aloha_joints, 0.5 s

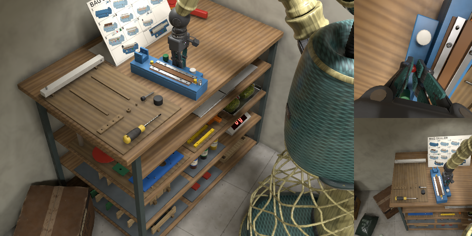R joints 149 16 -19 123 -7 -23 17, 566 -445 56, 0 0 -100, 57 82 0, 10. Torso joints 581. Base. Camera 601 1131 1276, -1 -71 -70, -100 1 0
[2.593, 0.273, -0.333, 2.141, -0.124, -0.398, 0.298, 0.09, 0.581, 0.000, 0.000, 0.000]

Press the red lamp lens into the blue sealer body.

[2.560, 0.284, -0.328, 2.136, -0.124, -0.373, 0.297, 0.06, 0.581, 0.000, 0.000, 0.000]
